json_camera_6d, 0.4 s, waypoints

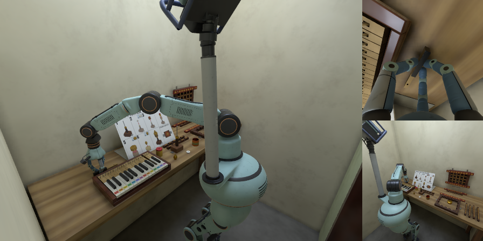R -461 277 973, 0 93 37, -75 -25 62, 12, tips 0 -19 147, 8 5 147, -11 7 146. Base. Camera 649, 1 -93 -37
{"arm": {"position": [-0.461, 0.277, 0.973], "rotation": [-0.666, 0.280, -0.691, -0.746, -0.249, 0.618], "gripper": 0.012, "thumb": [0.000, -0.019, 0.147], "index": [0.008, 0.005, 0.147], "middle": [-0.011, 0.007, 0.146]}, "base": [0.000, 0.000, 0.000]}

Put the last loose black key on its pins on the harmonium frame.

{"arm": {"position": [-0.460, 0.260, 0.966], "rotation": [-0.666, 0.280, -0.692, -0.746, -0.249, 0.618], "gripper": 0.020, "thumb": [0.000, 0.008, 0.131], "index": [-0.020, -0.012, 0.122], "middle": [0.020, -0.012, 0.122]}, "base": [0.000, 0.000, 0.000]}
